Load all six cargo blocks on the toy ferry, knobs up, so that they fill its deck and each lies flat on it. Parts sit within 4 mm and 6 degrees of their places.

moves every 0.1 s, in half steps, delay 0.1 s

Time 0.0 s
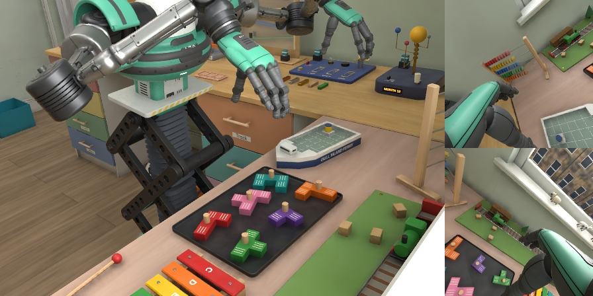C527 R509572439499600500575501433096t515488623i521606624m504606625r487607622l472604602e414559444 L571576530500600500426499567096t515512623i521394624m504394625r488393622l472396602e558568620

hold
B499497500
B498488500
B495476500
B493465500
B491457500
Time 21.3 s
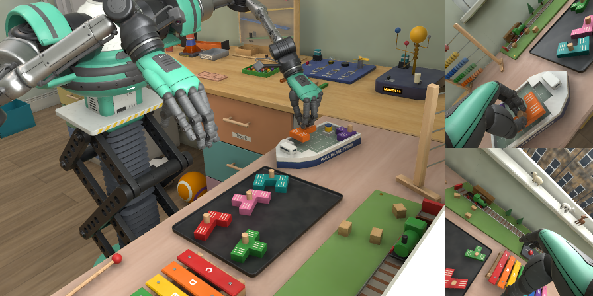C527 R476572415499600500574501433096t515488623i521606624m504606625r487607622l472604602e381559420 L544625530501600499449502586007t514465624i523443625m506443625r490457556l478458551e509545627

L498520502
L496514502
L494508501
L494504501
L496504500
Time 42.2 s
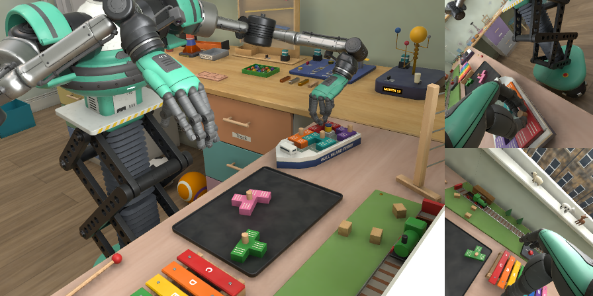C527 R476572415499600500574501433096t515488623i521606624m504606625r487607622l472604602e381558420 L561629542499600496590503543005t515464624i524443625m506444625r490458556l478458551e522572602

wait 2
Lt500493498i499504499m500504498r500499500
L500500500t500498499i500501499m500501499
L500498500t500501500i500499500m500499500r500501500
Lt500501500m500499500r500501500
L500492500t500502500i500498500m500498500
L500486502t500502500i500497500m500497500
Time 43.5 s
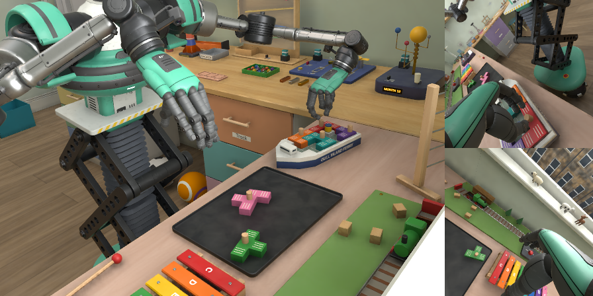C527 R476571415499600500574501433096t515488623i521606624m504606625r487607622l472604602e381558420 L560623541499600496590503543021t515471624i524435625m506435625r490460561l478460554e522571602

L464480448500504500500m501500500r500500502l501500504
L450488427502504500500r500500502l501500504e508506477
L438494412502504500500
L431498407500504500500r500500502
L431500405500504500500r500500502
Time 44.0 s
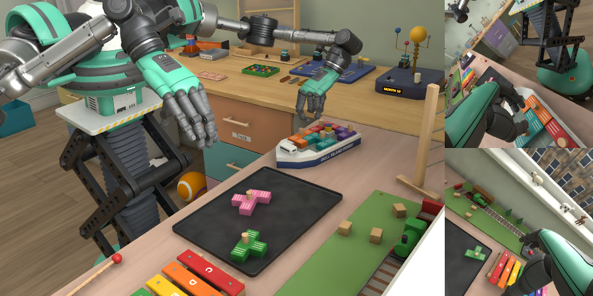C527 R476572415499600500574501433096t515488623i521606624m504606625r487607622l472604602e381559420 L549619525499600498591502540022t515471624i524435625m507435625r490460564l479461559e523572598

L433500405500504500500
L431498405500504500500
L431500407500504500500
L431500407500504498500e500514432
L431502405500504500500e498512428
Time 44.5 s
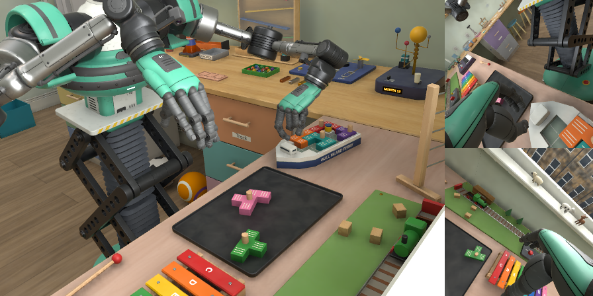C527 R476572415499600500574501433096t515488623i521606624m504606625r487607622l472604602e381558420 L532619500499600498593501537022t515471624i524435625m507435625r490460566l479461560e524578583

L431504405500504500500
L433512405500504500500
L433516405500504500500
L431520407500504500500
L434520409498504498500
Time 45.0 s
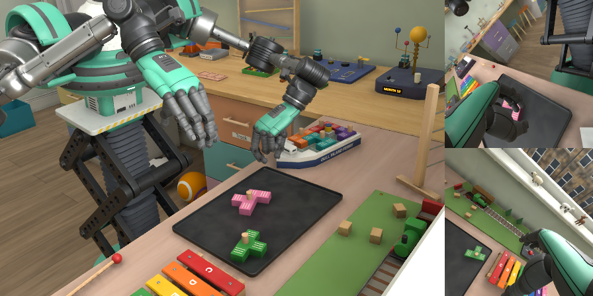C527 R476572415499600500574501433096t515488623i521606624m504606625r487607622l472604602e381559420 L514622476499600499594501533022t515471624i524435625m507435625r490460566l479461560e522581563

L443520422498504498500
L455518437500504498500
L469514459
L481510476498502500500
L493504489
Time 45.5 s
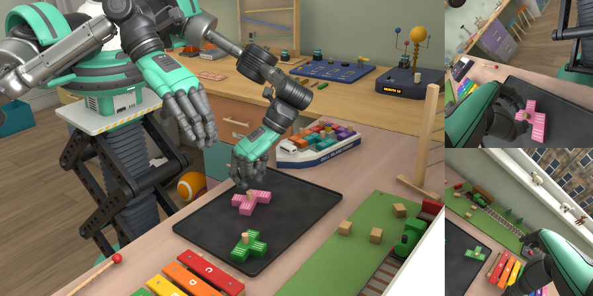C527 R476572415499600500574501433096t515488623i521606624m504606625r487607622l472604602e381559420 L503627459500600500595500530022t515471624i524435625m507435625r490460566l479461560e515582545

hold
hold
hold
L500508502
L500518502t500498500i500503500m500503500e500500502
L500526502t500496500i500505500m500506500e500502500
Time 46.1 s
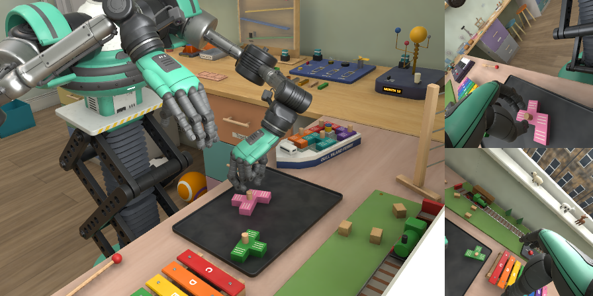C527 R476572415499600500574501433096t515488623i521606624m504606625r487607622l472604602e381559420 L502628458500600499595501530021t515471624i524435625m507435625r490460566l479461560e514583544

L500528500
L500524500t500496500i499505500m500506500
L500516500t500497500i499505500m500506500
L500508500t500497500i500505500m500506500
Lt500499500
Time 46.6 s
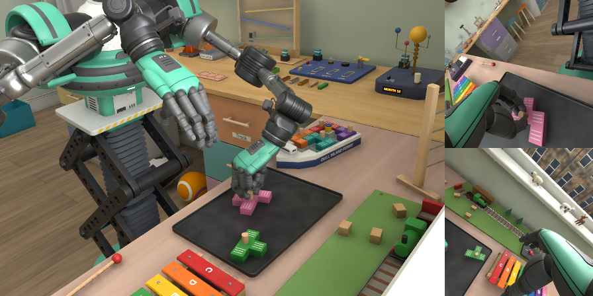C527 R476572415499600500574501433096t515488623i521606624m504606625r487607622l472604602e381559420 L502634458500600499595501530009t515467624i524442626m507443626r490460566l479461560e514584544

Lt500496499i500501499m499502499
Lt501492497i499502498m499503497r500500498l500500498
Lt501488496i499504498m499504497r500500497
Ll501500497
L498492500i499506498m500505498r500500497
L498482500r500500497l501499497
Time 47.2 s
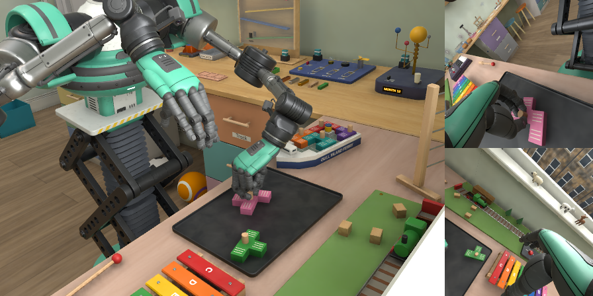C527 R476572415499600500574501433096t515488623i521606624m504606625r487607622l472604602e381559420 L502634458500600499595501530006t515465623i524443625m506445625r490460563l479461557e514584544

L500466500
L500456502500498500500m500504498r500500497l500500498
L502446504500494500500l500500498
L505444506500488500500r499499497l500500498
L509444513500476500500
